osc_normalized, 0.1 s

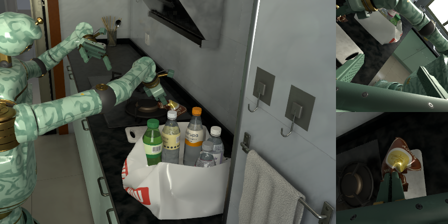R 689 144 160, 52 26 -82, 5 -96 -27, 3. L 434 279 301, 14 -88 -45, -84 -34 43, 110. Camera 226 -1153 729, 32 85 -41, 94 -33 5

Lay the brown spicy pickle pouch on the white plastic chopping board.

[-0.001, 0.001, -0.006, 0.000, 0.000, 0.000, 1.00, 0.000, 0.000, 0.000, 0.000, 0.000, 0.000, -1.00]
